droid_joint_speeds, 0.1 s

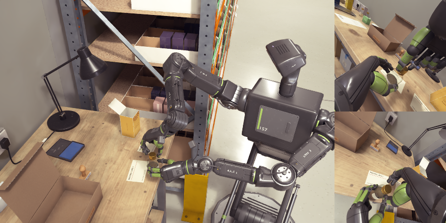R joints -36 132 33 105 89 -92 124, 452 -407 121, 1 0 -100, 9 -100 0, 37, tips 15 20 124, 24 73 125, 6 73 125, -10 40 66, -21 39 59. L joints 68 -20 -83 59 26 -21 117, 455 -396 60, -20 -91 -35, -98 22 -1, 41, tips 16 -18 124, 24 -75 126, 7 -74 125, -10 -43 56, -22 -42 51. Torso joints 370. Camera 1252 143 1045, -69 -41 -59, -51 86 -1

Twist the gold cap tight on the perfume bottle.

[-0.06, -0.01, -0.03, 0.04, -0.05, 0.06, 0.07, 0.61, 0.000, 0.000, 0.000, 0.000, 0.000, 0.000, 0.000, 0.000, 0.000, 0.000, 0.000, 0.000, 0.000, 0.000, 0.000, 0.00, 0.00, 0.00, 0.00, 0.00, 0.00, 0.00, 0.73, 0.000, 0.000, 0.000, 0.000, 0.000, 0.000, 0.000, 0.000, 0.000, 0.000, 0.000, 0.000, 0.000, 0.000, 0.000, 0.000]
